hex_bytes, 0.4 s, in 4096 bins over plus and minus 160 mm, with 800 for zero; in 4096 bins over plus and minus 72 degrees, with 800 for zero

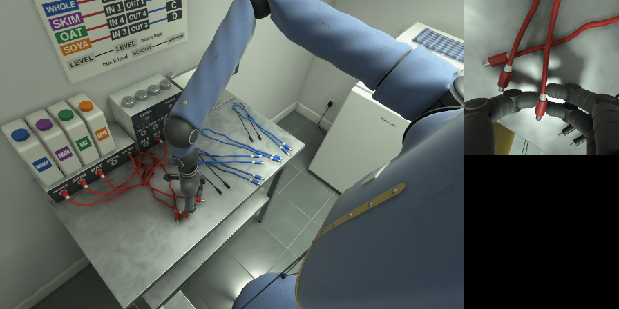R -52 877 488, 9 100 -1, 9 1 100, 8, tips 0 -15 157, 15 14 159, -15 16 160. Base. Camera 898, 8 77 63, 100 -10 0

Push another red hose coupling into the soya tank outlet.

4F65BD6FB8786A9A25FFF80080F7F98007EE8018007F27FE800800800
